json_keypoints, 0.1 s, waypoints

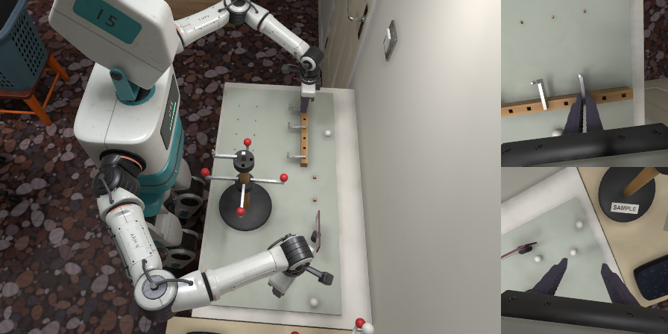R 493 -388 158, 0 0 -100, -56 -83 0, 76. L 555 304 53, 0 0 -100, 1 100 0, 7. Base. Camera 414 -648 1235, -4 50 -87, 100 6 0
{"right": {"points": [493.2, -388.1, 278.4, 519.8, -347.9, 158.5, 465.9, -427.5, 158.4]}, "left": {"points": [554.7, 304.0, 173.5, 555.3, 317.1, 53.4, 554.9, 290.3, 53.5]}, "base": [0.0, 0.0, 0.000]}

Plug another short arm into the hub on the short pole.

{"right": {"points": [493.0, -388.3, 278.6, 519.6, -348.0, 158.7, 465.8, -427.6, 158.6]}, "left": {"points": [553.9, 302.2, 222.7, 554.4, 311.9, 102.7, 554.1, 291.9, 102.8]}, "base": [0.0, 0.1, 0.000]}
